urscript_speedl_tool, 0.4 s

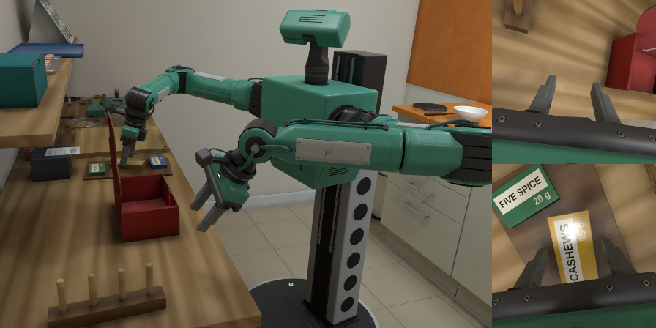R -384 500 1384, -25 97 0, 1 1 100, 76. L -78 407 797, -54 83 13, -33 -35 88, 49. Base. Camera 538, 1 34 94, 100 -4 0

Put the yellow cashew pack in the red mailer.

speedl(in_tool([-0.009, 0.001, 0.026, 0.00, -0.01, 0.00]), a=5) # right
rq_move(94) # right
speedl(in_tool([0.000, 0.000, 0.000, 0.00, 0.00, 0.00]), a=5) # left
rq_move(141) # left
set_base([0.000, 0.000, 0.000])
